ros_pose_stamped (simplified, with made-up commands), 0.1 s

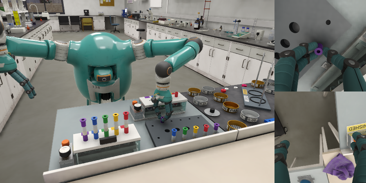R 553 -316 237, 1 0 -100, 0 100 0, 126, tips 0 -75 146, 12 74 147, -12 74 147. L 485 278 49, 4 3 -100, -77 -63 -5, 7, tips 0 12 146, 12 -13 147, -12 -12 148. Camera 1217 45 527, -90 14 -41, 15 99 1
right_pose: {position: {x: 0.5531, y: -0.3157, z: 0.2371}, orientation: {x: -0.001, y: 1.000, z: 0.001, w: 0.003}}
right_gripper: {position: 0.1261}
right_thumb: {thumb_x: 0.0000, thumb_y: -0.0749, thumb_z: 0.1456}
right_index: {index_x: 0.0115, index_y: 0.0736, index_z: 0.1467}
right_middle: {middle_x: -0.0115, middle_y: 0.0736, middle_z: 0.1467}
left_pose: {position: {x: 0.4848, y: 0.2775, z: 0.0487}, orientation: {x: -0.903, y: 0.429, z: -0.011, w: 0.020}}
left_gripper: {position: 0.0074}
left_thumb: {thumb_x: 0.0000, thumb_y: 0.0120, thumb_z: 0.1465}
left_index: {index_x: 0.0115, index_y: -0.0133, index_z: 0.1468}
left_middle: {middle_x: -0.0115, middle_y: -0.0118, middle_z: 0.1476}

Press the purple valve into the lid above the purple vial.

right_pose: {position: {x: 0.5531, y: -0.3157, z: 0.2370}, orientation: {x: -0.001, y: 1.000, z: 0.001, w: 0.003}}
left_pose: {position: {x: 0.4848, y: 0.2775, z: 0.0497}, orientation: {x: -0.903, y: 0.429, z: -0.011, w: 0.020}}
left_gripper: {position: 0.0000}
left_thumb: {thumb_x: 0.0000, thumb_y: 0.0050, thumb_z: 0.1425}
left_index: {index_x: 0.0115, index_y: -0.0093, index_z: 0.1448}
left_middle: {middle_x: -0.0115, middle_y: -0.0068, middle_z: 0.1446}
